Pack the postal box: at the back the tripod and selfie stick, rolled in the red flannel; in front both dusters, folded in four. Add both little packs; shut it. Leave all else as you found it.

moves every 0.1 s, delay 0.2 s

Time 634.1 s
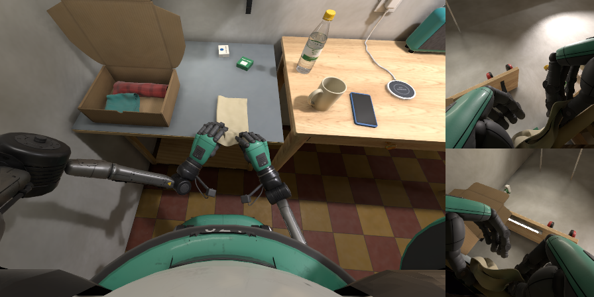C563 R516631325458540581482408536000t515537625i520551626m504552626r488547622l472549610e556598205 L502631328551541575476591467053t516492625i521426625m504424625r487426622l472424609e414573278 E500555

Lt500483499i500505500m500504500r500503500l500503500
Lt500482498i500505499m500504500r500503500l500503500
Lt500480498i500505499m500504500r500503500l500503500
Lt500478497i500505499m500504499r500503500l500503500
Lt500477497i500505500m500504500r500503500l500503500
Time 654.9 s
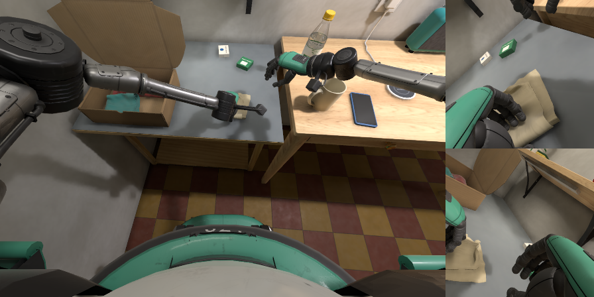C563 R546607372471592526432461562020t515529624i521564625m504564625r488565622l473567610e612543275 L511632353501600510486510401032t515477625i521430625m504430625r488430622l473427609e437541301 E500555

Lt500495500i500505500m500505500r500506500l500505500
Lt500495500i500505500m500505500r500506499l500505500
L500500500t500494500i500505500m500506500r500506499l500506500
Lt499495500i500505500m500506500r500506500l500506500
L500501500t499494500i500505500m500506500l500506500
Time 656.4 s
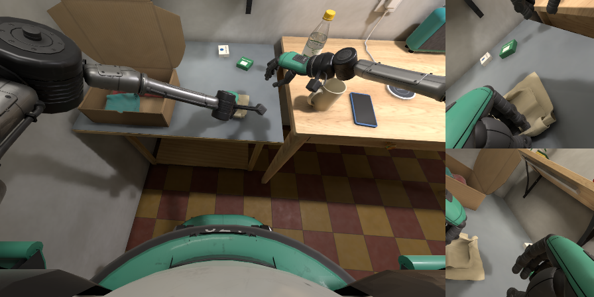C563 R546607372471592526432461562020t515529624i521564625m504564625r488565622l473567610e612543275 L511632353501599510486510402002t514464626i522446626m504448626r488453622l473451610e437541301 E500555

Li493513494
L499501500i492512494
hold
L499501500i494514493
L499501500i498516493
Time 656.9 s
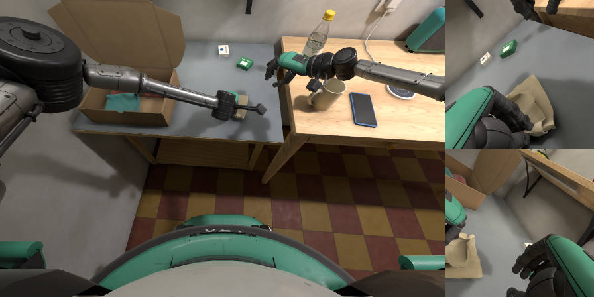C563 R546607372471592526432461562020t515529624i521564625m504564625r488565622l473567610e612543275 L511632353501599510486510402000t514460625i526450625m504449626r488453622l473452610e437541301 E500555

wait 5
L499500500
hold
L500501500
hold
hold
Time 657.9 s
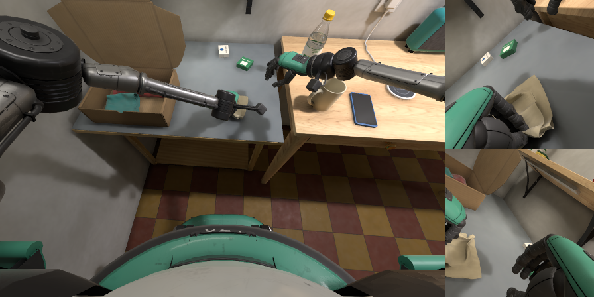C563 R546607372471592526432461562020t515529624i521564625m504564625r488565622l473567610e612543275 L511632353501599510486510402000t511459625i519448626m503448626r488453622l473452610e437541301 E500555

L500497500
L500494501
L500492502
L500492501500501500500
L500491501
L500491502
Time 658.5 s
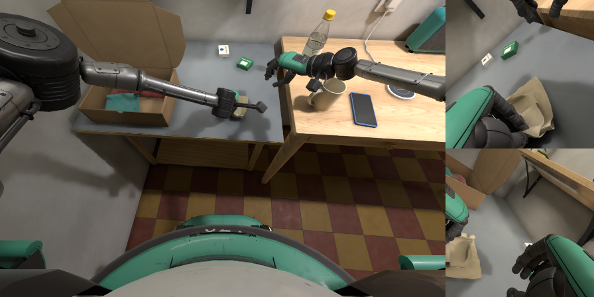C563 R546607372471592526432461562020t515529624i521564625m504564625r488565622l473567610e612543275 L511630354501599510486510402000t511459625i519448626m503448626r488453622l473452610e437540301 E500555

L500491503
L500491503
L500491502
L500491502
L500491503
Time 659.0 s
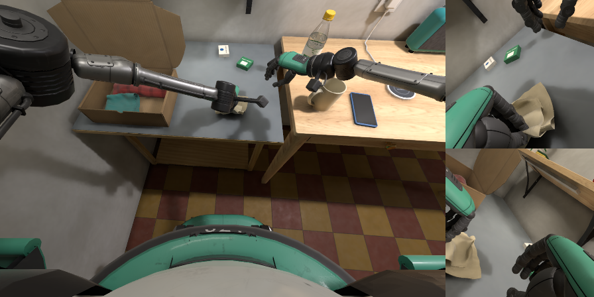C563 R546607372471592526432461562020t515529624i521564625m504564625r488565622l473567610e612543275 L511625355501599510485510402000t511459625i519448626m503448626r488453622l473452610e435537301 E500555

L500490503e500492501
L501490503e501492501
L501491503e500494500
L500490504e499495500
L499490505e499494500
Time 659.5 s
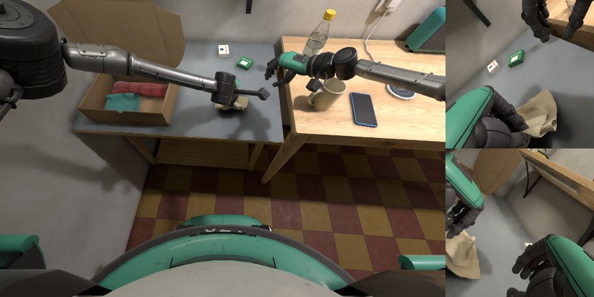C563 R546607372471592526432461562020t515529624i521564625m504564625r488565622l473567610e612543275 L511620356501599510485510402000t511459625i519448626m503448626r488453622l473452610e435534302 E500555

L500490505
L500490505
hold
hold
hold
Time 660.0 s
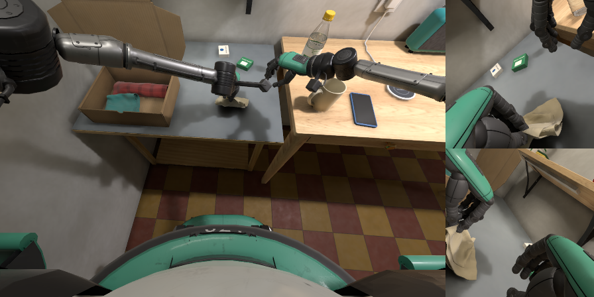C563 R546607372471592526432461562020t515529624i521564625m504564625r488565622l473567610e612543275 L511616359501599510485510402000t511459625i519448626m503448626r488453622l473452610e435531302 E500555

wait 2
L500495502
L500491504
L500489504
L499490503500500499500
L499490503
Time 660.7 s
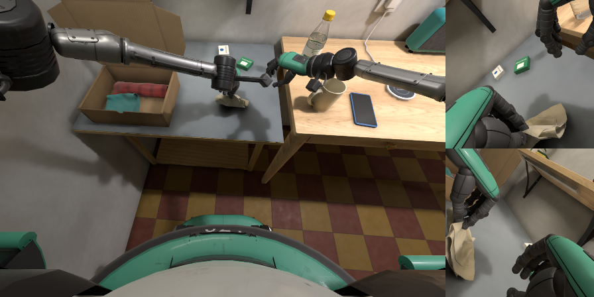C563 R546607372471592526432461562020t515529624i521564625m504564625r488565622l473567610e612543275 L511613360501599510485510402000t511459625i519448626m503448626r488453622l473452610e435530302 E500555

L499490503
L499489502
L499490501
L498491500e499492500
L498491499
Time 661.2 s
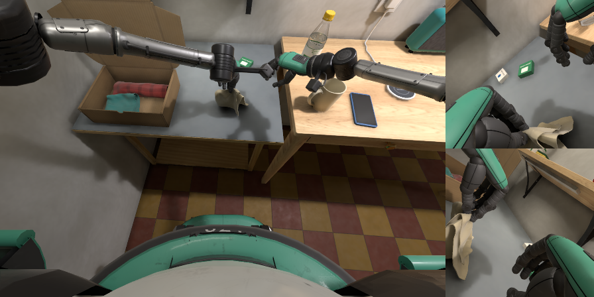C563 R546607372471592526432461562020t515529624i521564625m504564625r488565622l473567610e612543275 L510607362502599510485510402000t511459625i519448626m503448626r488453622l473452610e433528302 E500555

L497490499
L496490499
L495491498
L495491498
L495491497
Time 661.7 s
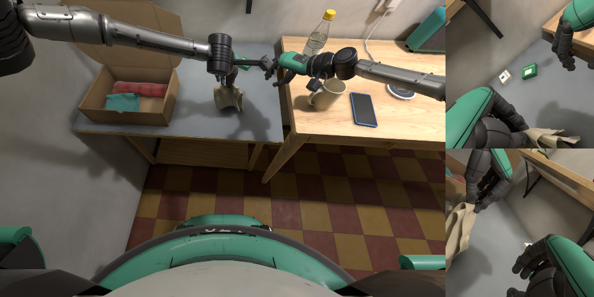C563 R546607372471592526432461562020t515529624i521564625m504564625r488565622l473567610e612543275 L509603361502599510485510402000t511459625i519448626m503448626r488453622l473452610e431524301 E500555

L494492497
L496495498
hold
hold
hold
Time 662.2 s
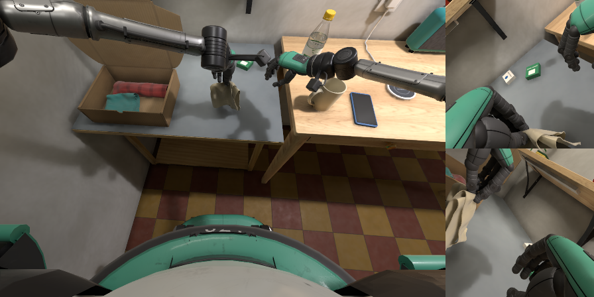C563 R546607372471592526432461562020t515529624i521564625m504564625r488565622l473567610e612543275 L507599360502599510485510402000t511459625i519448626m503448626r488453622l473452610e428522300 E500555

hold
hold
hold
hold
hold
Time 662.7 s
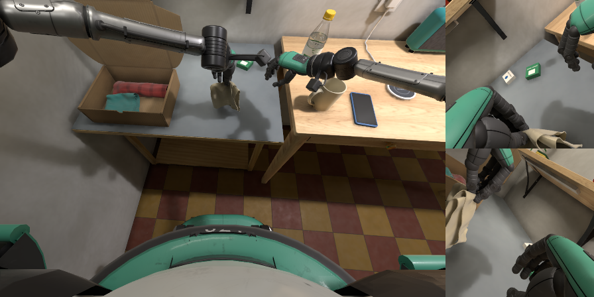C563 R546607372471592526432461562020t515529624i521564625m504564625r488565622l473567610e612543275 L507599360502599510485510402000t511459625i519448626m503448626r488453622l473452610e428522300 E500555

hold
hold
hold
hold
hold
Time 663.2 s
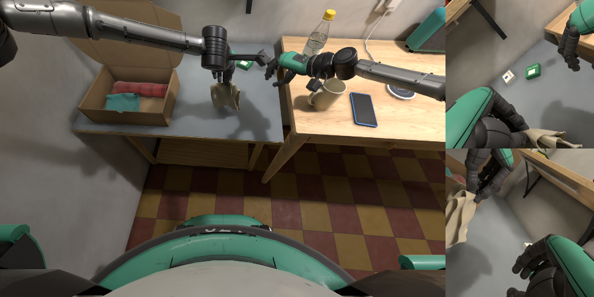C563 R546607372471592526432461562020t515529624i521564625m504564625r488565622l473567610e612543275 L507599360502599510485510402000t511459625i519448626m503448626r488453622l473452610e428522300 E500555

hold
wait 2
L493496495
L487494489501499500500
L484493487e482491493
L484493487
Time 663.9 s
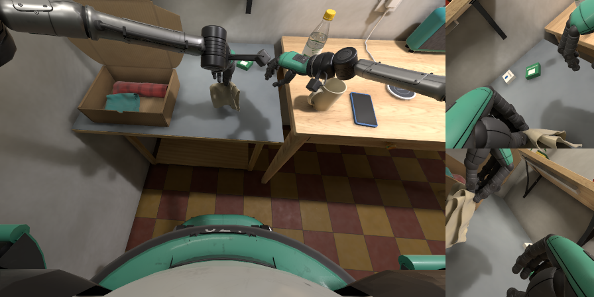C563 R546607372471592526432461562020t515529624i521564625m504564625r488565622l473567610e612543275 L505599359502599510485510402000t511459625i519448626m503448626r488453622l473452610e426522300 E500555

L483493488
L483495487
L482495487
L482495487
L481496487
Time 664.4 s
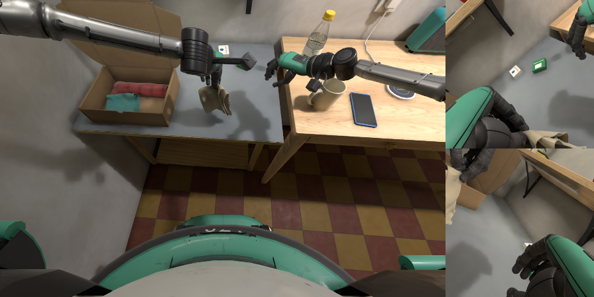C563 R546607372471592526432461562020t515529624i521564625m504564625r488565622l473567610e612543275 L497595353502599511486511402000t511459625i519448626m503448626r488453622l473452610e417519296 E500555

L481497487e483495489
L480497486499499501500e483493488
L479498486
L478498485498498501500
L478499484
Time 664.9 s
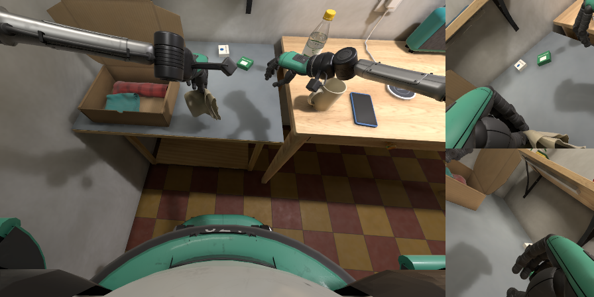C563 R546607372471592526432461562020t515529624i521564625m504564625r488565622l473567610e612543275 L486593346502599511487511401000t511459625i519448626m503448626r488453622l473452610e406516290 E500555

L478498484498498500500
L477499485498498500500
L476499486498498500500e480499480
L475499487e482499479
L475499489499498501500
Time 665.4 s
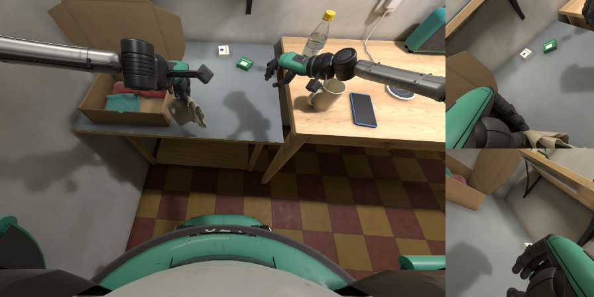C563 R546607372471592526432461562020t515529624i521564625m504564625r488565622l473567610e612544275 L474593338501600508490508401000t511459625i519448626m503448626r488453622l473452610e395517281 E500555

L476499492498498501500
L475500494
L474500496e482514474
L472501496
L471501497
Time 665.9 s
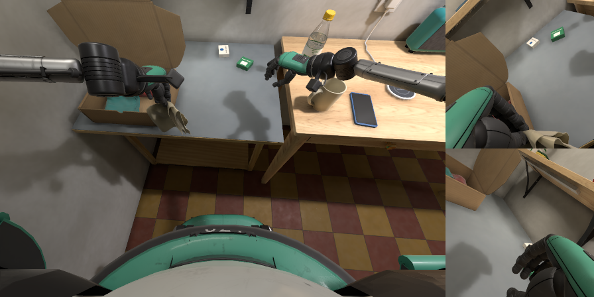C563 R546607372471592526432461562020t515529624i521564625m504564625r488565622l473567610e612543275 L461592332500600506493506400000t511459625i519448626m503448626r488453622l473452610e385518269 E500555

L472501497
L474501498
L475502498
L476502499
L477503501500499500500
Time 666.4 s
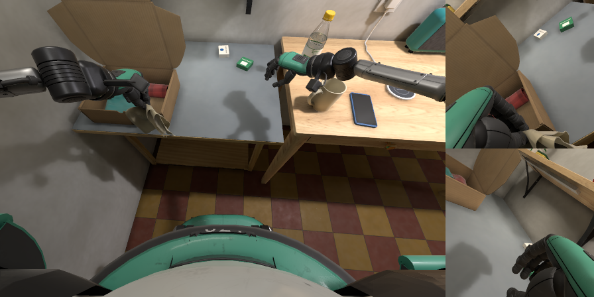C563 R546607372471592526432461562020t515529624i521564625m504564625r488565622l473567610e612543275 L446593331500600505492505400000t511459625i519448626m503448626r488453622l473452610e377525254 E500555

L479505503
L480506506
L482507509
L486507510
L490507509
